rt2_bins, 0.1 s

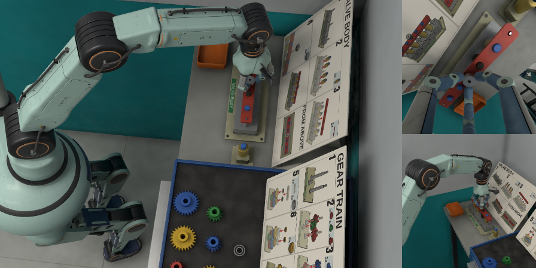R 545 -81 112, 0 0 -100, -93 37 -1, 25, tips 0 -20 146, 18 11 146, -19 10 146. Base. Camera 170 -748 1458, 13 39 -91, 92 -40 -4

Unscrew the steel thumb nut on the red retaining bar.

0 128 128 128 128 128 128 201 128 127 128 128 128 128 128 128 128 128 128 128
